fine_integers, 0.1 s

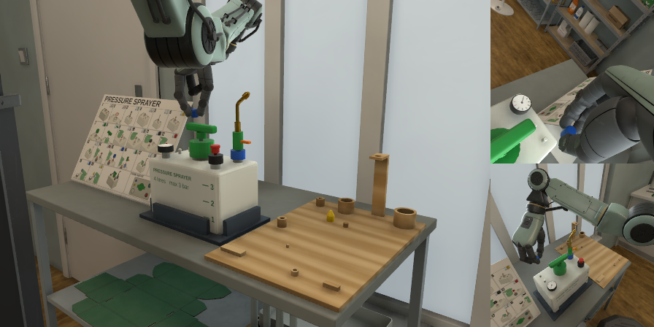R 96 593 258, 0 -1 -100, -97 24 0, 8, tips 19 43 149, 31 70 151, 8 71 150, -13 52 68. Base. Camera 301 -458 385, -7 97 -24, 100 7 -1
9636,59276,25815,19363,-24682,103,816,1936,4322,14891,3074,6984,15059,811,7111,15013,-1349,5152,6775,0,0,0

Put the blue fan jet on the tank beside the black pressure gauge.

8821,59216,21564,19496,-24619,8,0,2111,5225,14628,2942,6370,14857,802,6773,14889,-1347,5156,6769,2,-2,4
